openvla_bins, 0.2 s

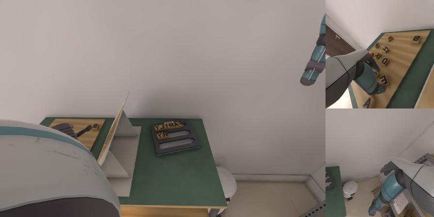R 324 -87 312, 0 80 60, 75 -40 53, 119, tips 21 -14 152, 30 130 154, 6 130 155. L -444 230 710, -3 79 61, 87 32 -37, 29, tips 22 -24 153, 22 -92 154, 9 -54 92. Base. Camera 1492, 0 -80 -60

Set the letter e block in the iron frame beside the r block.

128 128 128 128 128 128 255 128 128 128 128 128 128 128 128 128 129 130 129 128 128 128 62 128 128 128 128 128 128 128 128 128 128 128 128
